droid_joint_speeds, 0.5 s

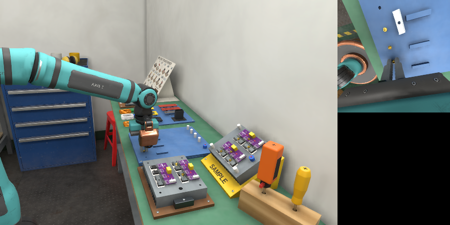R joints 25 -9 120 0 69 108, 499 -201 17, 0 0 -100, 73 -68 0, 8. Base. Camera -185 -689 497, 82 45 -36, 49 -87 3

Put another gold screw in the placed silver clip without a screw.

[0.11, -0.05, -0.05, 0.00, 0.11, -0.11, 0.95, 0.000, 0.000, 0.000]
